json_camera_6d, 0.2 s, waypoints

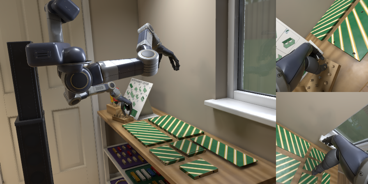R 155 -127 1354, 6 98 19, 94 -12 32, 96, tips 15 -12 123, 21 106 124, 4 106 125, -13 107 122, -28 104 102. L -79 161 1803, 6 98 20, -100 7 -5, 6, tips 15 -31 124, 16 -62 126, 6 -44 75, -10 -40 66, -21 -39 60. Base. Camera 1330, -6 -98 -20
{"right": {"position": [0.155, -0.127, 1.354], "rotation": [-0.339, -0.162, 0.927, 0.939, -0.120, 0.322], "gripper": 0.096, "thumb": [0.015, -0.012, 0.123], "index": [0.021, 0.106, 0.124], "middle": [0.004, 0.106, 0.125], "ring": [-0.013, 0.107, 0.122], "little": [-0.028, 0.104, 0.102]}, "left": {"position": [-0.079, 0.161, 1.803], "rotation": [0.061, 0.192, -0.980, -0.996, 0.071, -0.048], "gripper": 0.006, "thumb": [0.015, -0.031, 0.124], "index": [0.016, -0.062, 0.126], "middle": [0.006, -0.044, 0.075], "ring": [-0.010, -0.040, 0.066], "little": [-0.021, -0.039, 0.060]}, "base": [0.000, 0.000, 0.000]}

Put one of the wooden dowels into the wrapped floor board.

{"right": {"position": [0.155, -0.127, 1.354], "rotation": [-0.339, -0.163, 0.926, 0.939, -0.121, 0.322], "gripper": 0.096, "thumb": [0.015, -0.012, 0.123], "index": [0.021, 0.106, 0.124], "middle": [0.004, 0.106, 0.125], "ring": [-0.013, 0.107, 0.122], "little": [-0.028, 0.104, 0.102]}, "left": {"position": [-0.078, 0.176, 1.805], "rotation": [0.062, 0.194, -0.979, -0.996, 0.071, -0.049], "gripper": 0.007, "thumb": [0.015, -0.031, 0.125], "index": [0.015, -0.062, 0.126], "middle": [0.006, -0.044, 0.075], "ring": [-0.010, -0.040, 0.065], "little": [-0.021, -0.039, 0.060]}, "base": [0.000, 0.000, 0.000]}
